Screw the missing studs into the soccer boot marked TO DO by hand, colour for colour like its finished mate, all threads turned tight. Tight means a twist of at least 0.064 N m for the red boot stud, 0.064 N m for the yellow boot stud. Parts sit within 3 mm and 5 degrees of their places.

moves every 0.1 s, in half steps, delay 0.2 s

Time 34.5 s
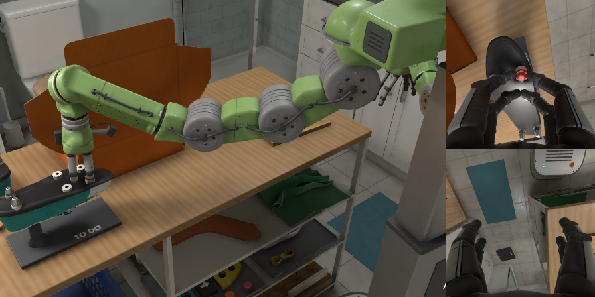C536 R647719626500600500412500453126t518426647i518574647m482574647r482426647e653680553 L415700493494600500506500400013t519516646i518486646m482494644r482506644e492661491

L507498515501620501500
L512496514501622501500
L514498511501622501500
L516498509501620501500
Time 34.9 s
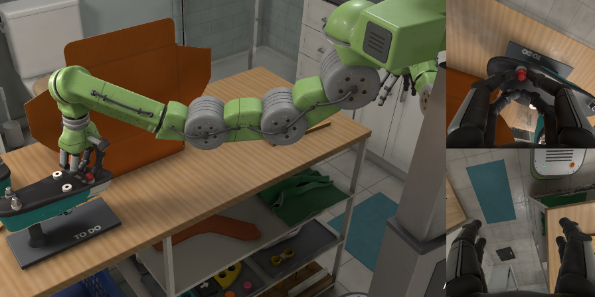C536 R647719626500600500412500453126t518426647i518574647m482574647r482426647e653680553 L416700496496600505428501431013t519515646i518486646m482494644r482506644e493659491

L517498505500620500500
L520498502500622500500
L518498498501622501500
L518498495501622501500
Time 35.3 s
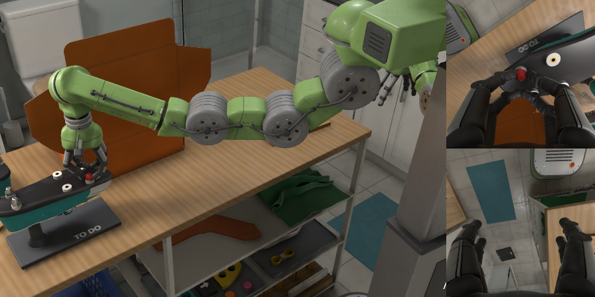C536 R647718626500600500412500453126t518426647i518574647m482574647r482426647e653680553 L419700497501600507400500510013t519514646i518485646m482494644r482506644e494655491

L517498491500622500500
L515498490500622500500
L512496487500622500500
L508496486500622500500e501480501
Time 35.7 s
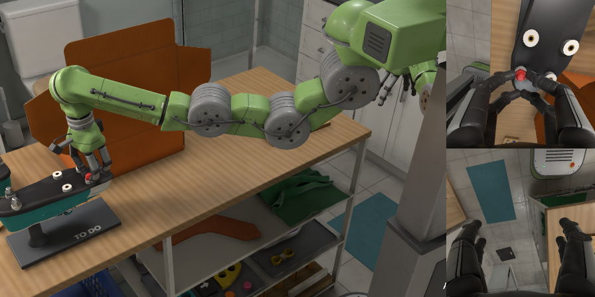C536 R647719626500600500412500453126t518426647i518574647m482574647r482426647e653680553 L422700495506600504444500583013t518514646i518485647m482494644r482506644e495649491

L507496487500596500500t500496499i500507498m500503499r500497499e499492501
L504496493500550500500t500499500i500501500m500501500r500499500e497498500
L504492498500508500500t500501500i500499500m500499500r500501500e497498500
L503488503500484500500t500502500i500498500m500498500r500502500e497498500
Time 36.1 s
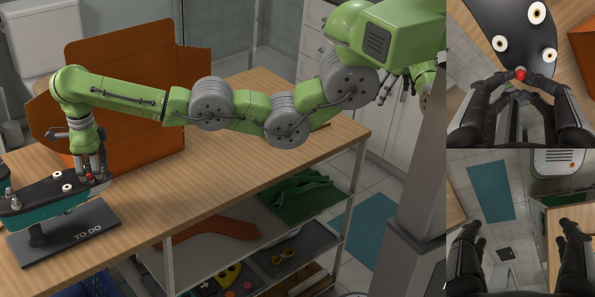C536 R647718626500600500412500453126t518426647i518574647m482574647r482426647e653680553 L423700493507600500505500600015t519515647i518484647m482494644r482507644e495647491

L502486507500454500500m500497500r500503500e494504500
L500488511500416500500t500503500i500498500m500497500r500503500
L499492513500390500500i500497499m500495500r500505500
L496496513500382500500t500502500i500498500m500492502r500508502
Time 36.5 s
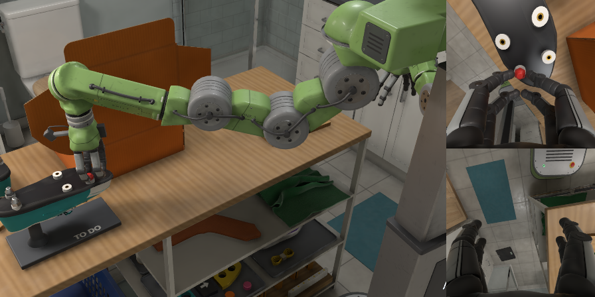C536 R647719626500600500412500453126t518426647i518574647m482574647r482426647e653681553 L423698495507600502473500596019t518517647i518482647m482491644r482509644e495648491

L492498512500378500500t500502500m500492502r500508502
L489498509500380500500m500493502r500507502
L487498505500380500500
L487498502500380500500m500497501
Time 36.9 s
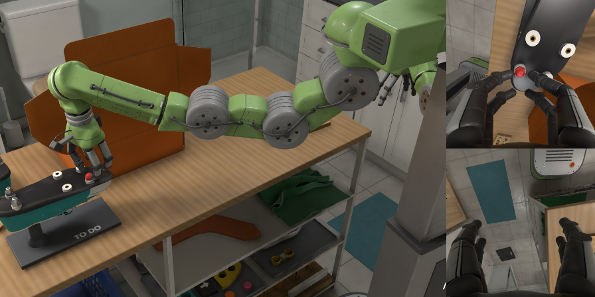C536 R647719626500600500412500453126t518426647i518574647m482574647r482426647e653681553 L420698497503600506410500543024t518520647i518480647m482483646r482517646e493654491

L487498499500378500500
L487496496500378500500
L488498492500380500500
L490498488499380501500
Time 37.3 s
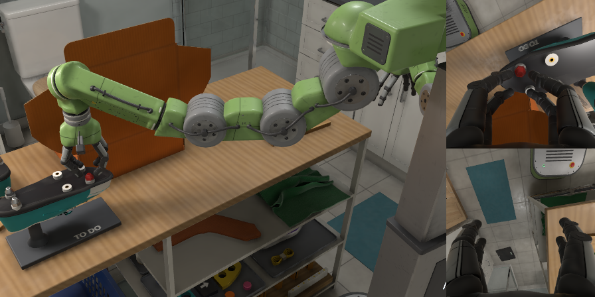C536 R647719626500600500412500453126t518426647i518574647m482574647r482426647e653681553 L417698497498600507409501459024t518520647i518480647m482480647r482519646e492659491

L493498485500380500500
L495496485500380500500
L500496483500380500500
L504498482500380500500
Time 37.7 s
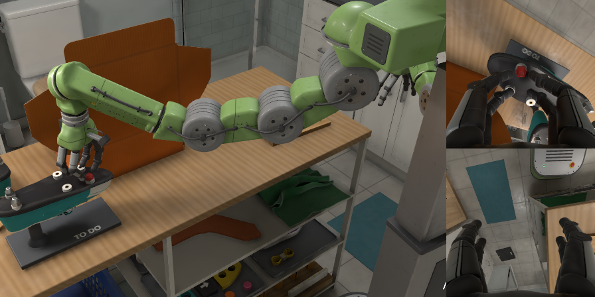C536 R647719626500600500412500453126t518426647i518574647m482574647r482426647e653681553 L414698494494600502472500404024t518520647i518480647m482480647r482519646e491661491

L508498483500378500500
L511498483499380499500
L514498485499380499500
L515496487500380500500
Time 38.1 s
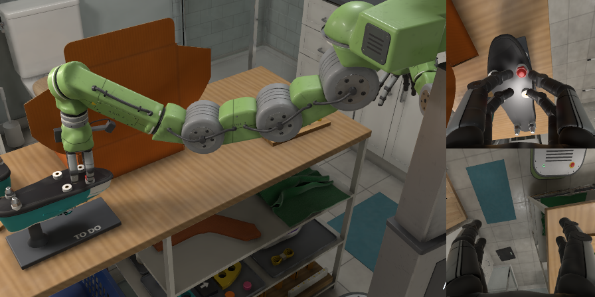C536 R647719626500600500412500453126t518426647i518574647m482574647r482426647e653681553 L415698491495600497555500416024t518520647i518480647m482480647r482519646e491663491

L518498492500380500500
L520498494500380500500
L521500498499380499500
L520504502499380499500
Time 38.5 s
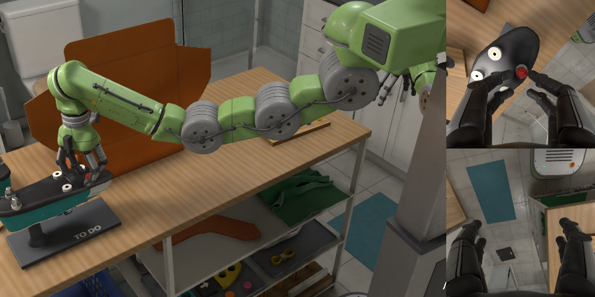C536 R647719626500600500412500453126t518426647i518574647m482574647r482426647e653681553 L418698489499600494599500487024t518520647i518480647m482480647r482519646e491663491

L516508504500406500500t500495500i500506500m500505500r500496501
L510508501500452500500
L507504498500486500500t500495500i500506500m500505500r500495500
L504500498t500499500i500503499m500502499r500497499
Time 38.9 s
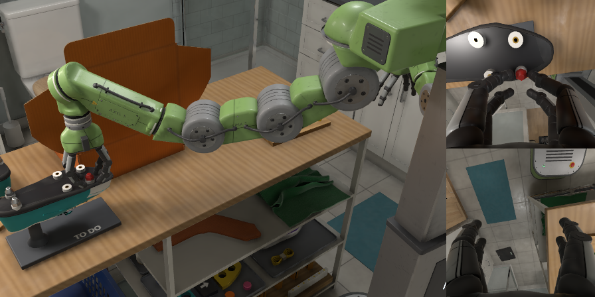C536 R647719626500600500412500453126t518426647i518574647m482574647r482426647e653681553 L421700489504600494587499549017t518517647i518483647m482483647r482517647e491663491

Lt500496498i500507497m500506497r500493497
Lt500492496i500513494m500511495r500489495
Lt500491496i500514494m500511495r500489495
Re499502501 L501498499500526500500t500490497m500509497r500491497e504490501
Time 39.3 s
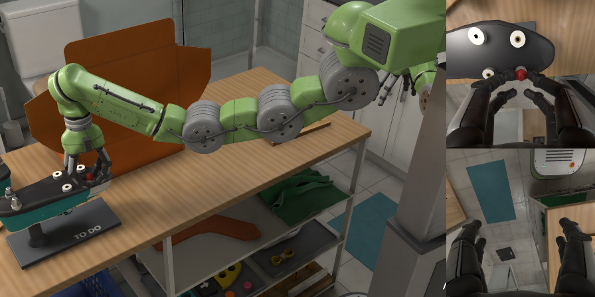C536 R647719626500600500412500453126t518426647i518574647m482574647r482426647e653681553 L421700489504600494587499550014t519515646i518485646m482489644r482510645e491663491

L494498497499570501500
L490498496500606503500
L487498499501618501500t500490496
L486498500500620500500
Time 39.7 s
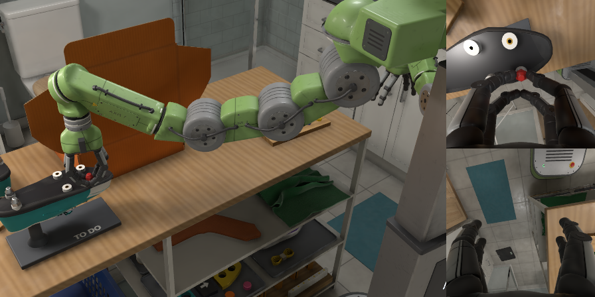C536 R647719626500600500412500453126t518426647i518574647m482574647r482426647e653681553 L419700489501600493600500509013t519515646i518486646m482494643r482506643e492662491

L487498505500618500500
L487498507500620500500
L490498510501620501500
L493498513501620501500
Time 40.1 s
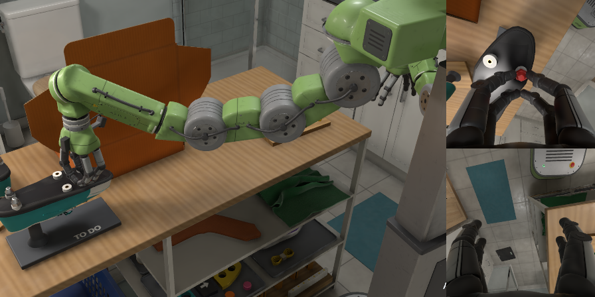C536 R647719626500600500412500453126t518426647i518574647m482574647r482426647e653681553 L416700490496600495572500431013t519515646i518486646m482494643r482506643e492660491

L496498516501618501500
L499498516500618503500
L503498517500618503500
L506498517500620500500
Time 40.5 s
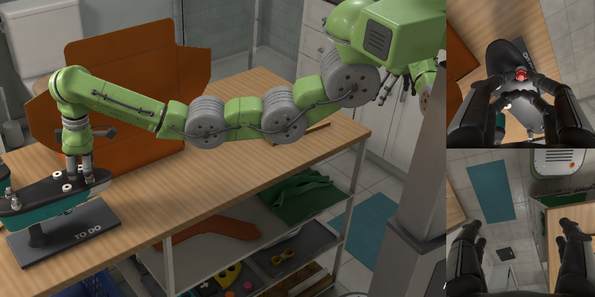C536 R647719626500600500412500453126t518426647i518574647m482574647r482426647e653681553 L415700493493600501495500400013t519515646i518486646m482494643r482506643e493659491

L509498514500620500500
L512498514500620500500
L514498511500620500500
L517498508500620500500
